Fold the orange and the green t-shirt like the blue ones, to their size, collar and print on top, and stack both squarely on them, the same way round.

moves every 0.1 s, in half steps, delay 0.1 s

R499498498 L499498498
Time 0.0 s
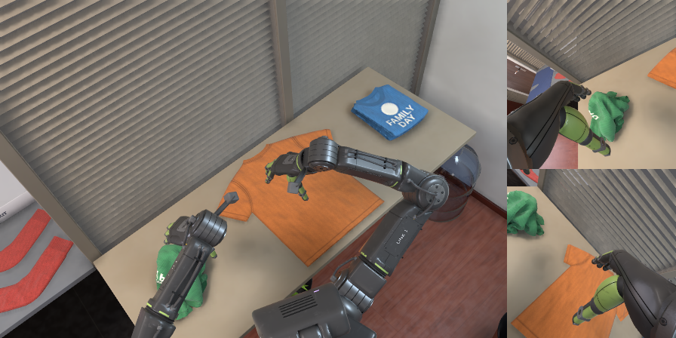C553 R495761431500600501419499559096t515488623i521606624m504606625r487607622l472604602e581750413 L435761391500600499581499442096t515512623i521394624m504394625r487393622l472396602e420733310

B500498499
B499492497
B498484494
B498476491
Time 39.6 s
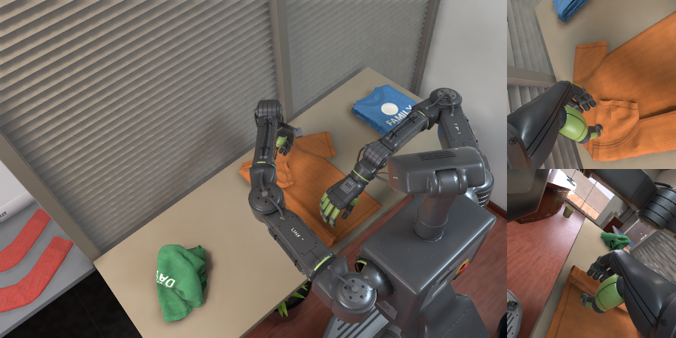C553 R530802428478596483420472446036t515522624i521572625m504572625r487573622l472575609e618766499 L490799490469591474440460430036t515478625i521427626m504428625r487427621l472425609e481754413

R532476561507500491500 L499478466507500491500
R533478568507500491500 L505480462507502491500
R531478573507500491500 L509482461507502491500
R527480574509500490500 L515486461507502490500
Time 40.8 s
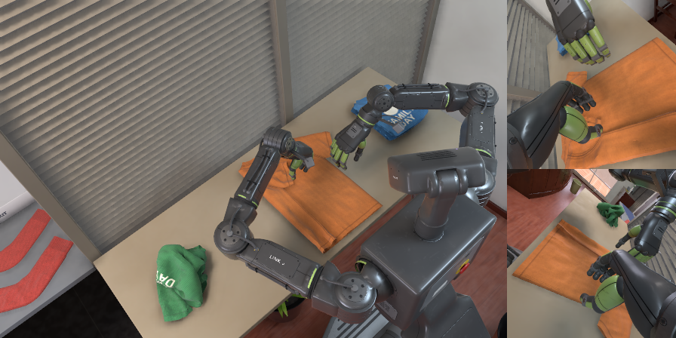C553 R545794475495600496416494446036t515521624i521572625m504572625r487573622l472575609e638761495 L505793466485598489432482429036t515478625i521427626m504428625r487427621l472425609e460757389

R477508589505504495500 L579498441507504491500e490502483
R473510586504504495500 L576498447505504489500
R472512577503506497500 L571498454505502491500
R470510568505506497500 L566498465507502491500
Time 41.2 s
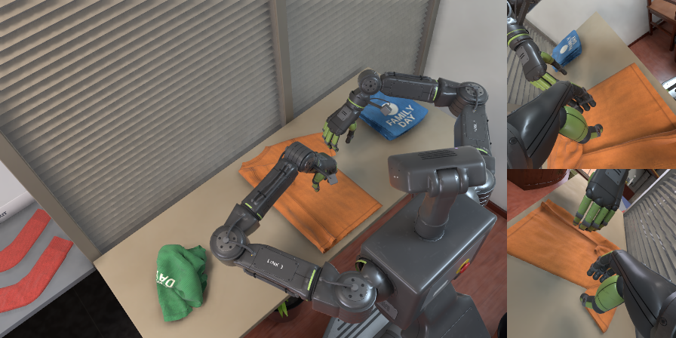C553 R540796497498600498414497448036t515521624i521572625m504572625r487573622l472575609e631761497 L524793452492599494429490430036t515478625i521427626m504428625r487427621l472425609e458757386

R472510554505504497500 L562502474504502493500
R473512542 L557508481502502494500
R476516535502502499500 L558516487503500497500
R477520531 L558524494
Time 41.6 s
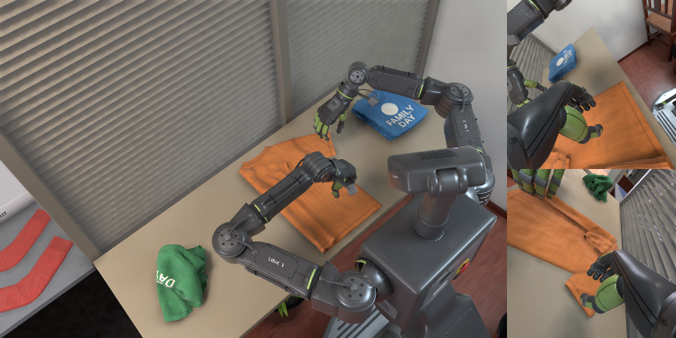C553 R534799511500600499413500451036t515521624i521572625m504572625r487573622l472575609e622762498 L537794446497600497428496431036t515478625i521427626m504428625r487427621l472425609e460758389

R478524527 L557532498501500498500e523512538
R479526523e471504500 L556538501501500496500e524514538
R484528518 L551538504503500497500
R488522513 L544534506
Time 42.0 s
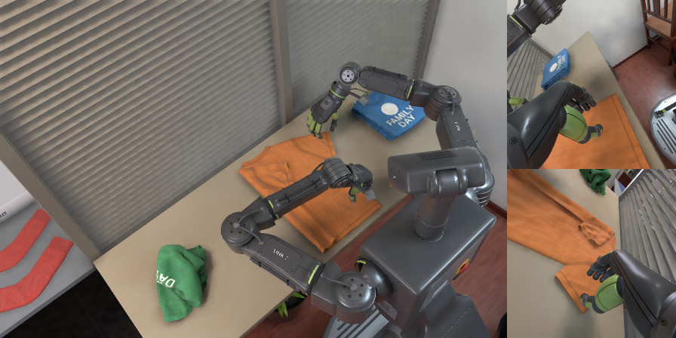C553 R530805517501600499413500451036t515521624i521572625m504572625r487573622l472575609e615764499 L550801446498600498428497430036t515478625i521427626m504428625r487427621l472425609e465761397

R490522507 L537532509502500499500
R492520506 L531528509
R495516505 L525522507
R496510501 L519516505502500499500
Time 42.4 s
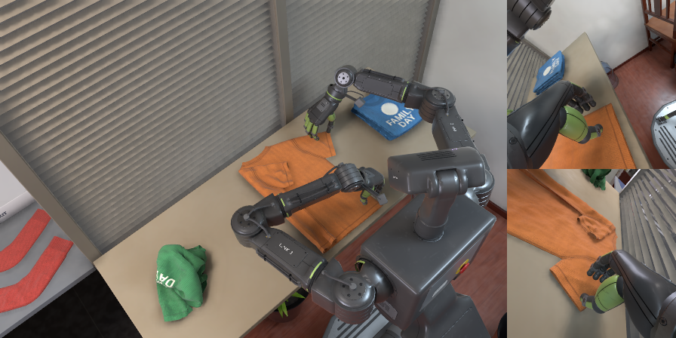C553 R527810520501600500413500452036t515521624i521572625m504572625r487573622l472575609e611766499 L558809448499600499428499430036t515478625i521427626m504428625r487427621l472425609e470765403

R498506499 L512512503
R499504498 L506506500
L502502499
hold
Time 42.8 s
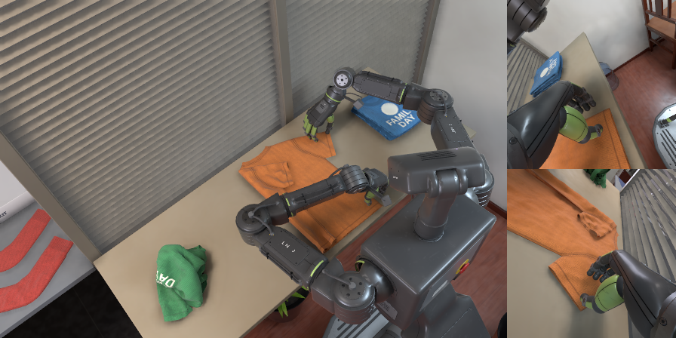C553 R527812521501600500413500451036t515521624i521572625m504572625r487573622l472575609e610767499 L561812449500600500428500430036t515478625i521427626m504428625r487427621l472425609e472767405

hold
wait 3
R503496497
hold
hold
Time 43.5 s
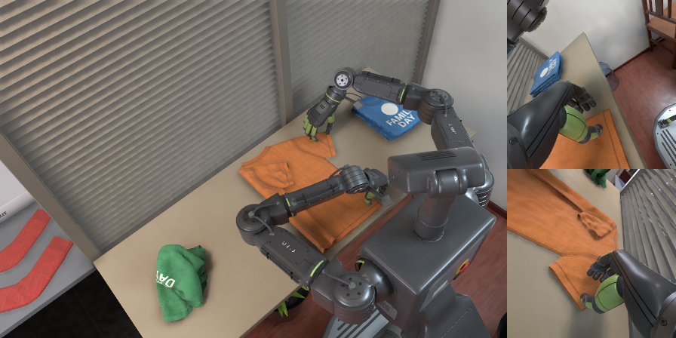C553 R527812521501600500413500452036t515521624i521572625m504572625r487573622l472575609e610767499 L562812450500600500428500430036t515478625i521427626m504428625r487427621l472425609e472768405

hold
R499502498 L499502498
R499508498 L499508498
R501512496 L501512498
R501514496 L501514498
